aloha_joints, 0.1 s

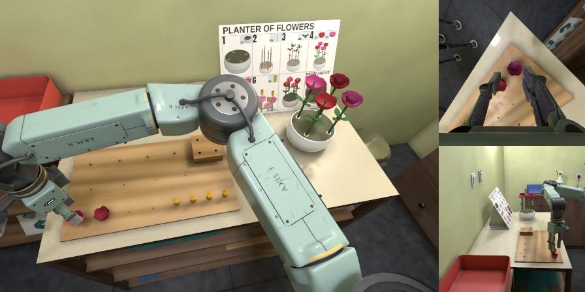R joints -30 105 -95 87 -75 87 -32, 380 540 82, 0 -1 -100, 53 85 -1, 43. Torso joints 616. Base. Camera 229 197 629, 59 3 -81, 13 -99 6
[-0.528, 1.830, -1.655, 1.524, -1.301, 1.513, -0.551, 0.36, 0.616, 0.000, 0.000, 0.000]

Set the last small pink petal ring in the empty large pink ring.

[-0.541, 1.807, -1.674, 1.509, -1.323, 1.484, -0.528, 0.36, 0.616, 0.000, 0.000, 0.000]
